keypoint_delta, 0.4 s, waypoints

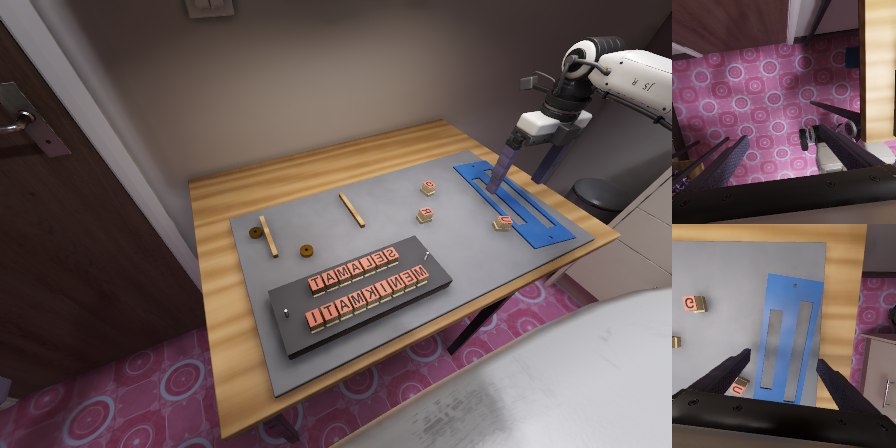R 425 399 507, 0 100 0, 96 0 29, 121. L -418 322 34, 0 100 0, 90 0 43, 128. Base. Head -25 47. Camera 461, 0 73 68, 100 0 0

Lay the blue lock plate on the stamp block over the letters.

R500537500496501499505501500 B500500500 E501500
